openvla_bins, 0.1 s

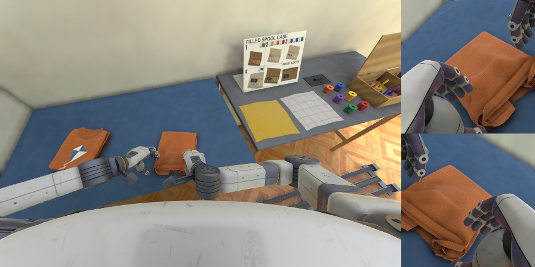R -58 141 593, -22 50 84, -20 -86 47, 52, tips 15 13 124, 21 80 125, 4 80 125, -12 81 122, -27 82 109. L -206 131 598, 22 53 82, -34 83 -45, 52, tips 15 -13 124, 21 -80 125, 4 -80 125, -13 -81 121, -28 -83 110. Base. Head 0 57. Camera 664, 0 -54 -84

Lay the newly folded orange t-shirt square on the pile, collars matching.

128 125 129 126 128 128 108 129 134 128 128 125 128 128 126 128 128 128 128 128 128 128 128 125 129 126 128 128 111 129 122 127 128 132 128 128 130 128 128 128 128 128 128 128 128 128 128 128 128
